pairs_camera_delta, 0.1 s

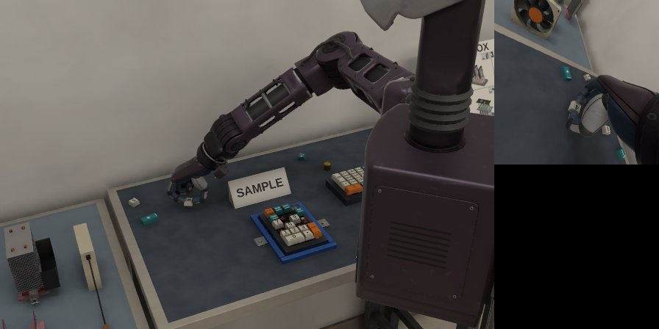R -127 84 1289, 1 85 53, -99 -8 14, 6, tips 14 25 90, 15 51 92, 5 37 57, -9 34 51, -18 34 46. Base. Camera 758, -4 -85 -52

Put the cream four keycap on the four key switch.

position x=+20 y=+6 z=-11 rotation rx=-0.8 ry=-10.9 rz=-6.7 grip=-3 thumb thumb_x=+0 thumb_y=+2 thumb_z=-1 index index_x=+1 index_y=-3 index_z=-2 middle middle_x=+0 middle_y=+0 middle_z=+0 ring ring_x=+0 ring_y=+0 ring_z=+0 little little_x=+1 little_y=-1 little_z=+1 | base forward=+0 left=+0 turn_left=+0.0
